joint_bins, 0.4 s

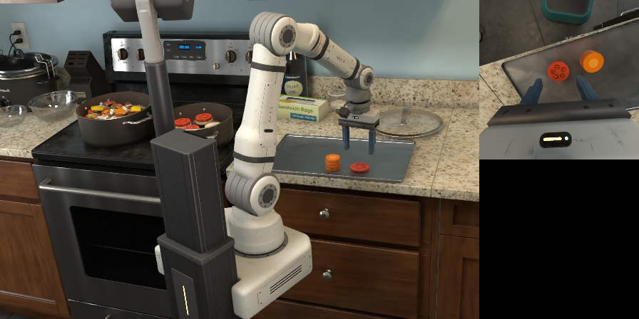R joints 5 11 117 1 52 -17, 485 -36 78, -1 1 -100, -21 98 1, 68. Torso joints 461. Base. Camera -996 -1084 923, 62 66 -43, 69 -71 -10

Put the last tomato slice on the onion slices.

129 131 130 128 124 127 158 128 128 128 128
